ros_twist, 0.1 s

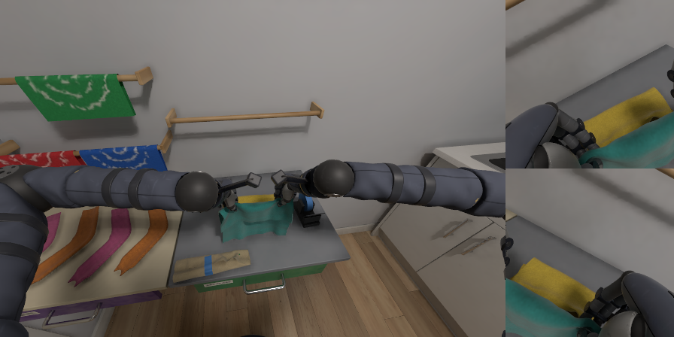R 477 -83 1000, -2 23 -97, 99 14 1, 2, tips 16 40 123, 21 58 125, 4 56 125, -12 58 121, -28 54 109. L 457 56 1000, 4 -22 -97, -99 -14 -1, 1, tips 17 -41 122, 21 -58 125, 4 -56 124, -12 -58 121, -27 -55 109. Base. Head 0 39. Camera 136 0 1407, 78 0 -63, 0 -100 0

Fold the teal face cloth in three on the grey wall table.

right_twist: {linear: {x: 0.050, y: 0.004, z: -0.051}, angular: {x: 0.00, y: 0.00, z: 0.00}}
right_gripper: {position: 0.000}
right_thumb: {thumb_x: 0.000, thumb_y: 0.000, thumb_z: 0.000}
right_index: {index_x: 0.000, index_y: 0.000, index_z: 0.000}
right_middle: {middle_x: 0.000, middle_y: 0.000, middle_z: 0.000}
right_ring: {ring_x: 0.000, ring_y: 0.000, ring_z: 0.000}
right_little: {little_x: 0.000, little_y: 0.000, little_z: 0.000}
left_twist: {linear: {x: 0.049, y: 0.003, z: -0.049}, angular: {x: 0.00, y: 0.05, z: 0.00}}
left_gripper: {position: 0.000}
left_thumb: {thumb_x: 0.000, thumb_y: 0.000, thumb_z: 0.000}
left_index: {index_x: 0.000, index_y: 0.000, index_z: 0.000}
left_middle: {middle_x: 0.000, middle_y: 0.000, middle_z: 0.000}
left_ring: {ring_x: 0.000, ring_y: 0.000, ring_z: 0.000}
left_little: {little_x: 0.000, little_y: 0.000, little_z: 0.000}
cmd_vel: {linear: {x: 0.000, y: 0.000}, angular: {z: 0.00}}
head: {pan: 0.00, tilt: 0.00}
